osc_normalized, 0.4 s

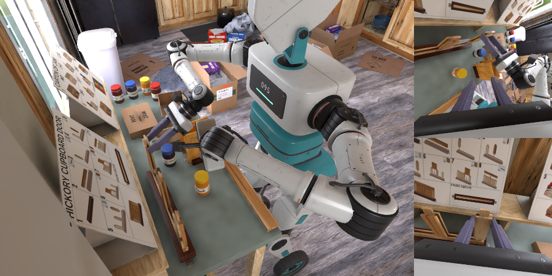R 533 -117 1008, 85 2 -53, 3 -100 0, 45. L 395 53 1095, -9 -70 -71, -10 -70 71, 48. Base. Camera 594 627 1705, -26 -68 -69, -92 39 -4

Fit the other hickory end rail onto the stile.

[-0.002, -0.005, -0.010, 0.008, -0.017, 0.001, 0.49, 0.000, 0.000, 0.000, 0.000, 0.000, 0.000, 0.26, 0.000, 0.000, 0.000]
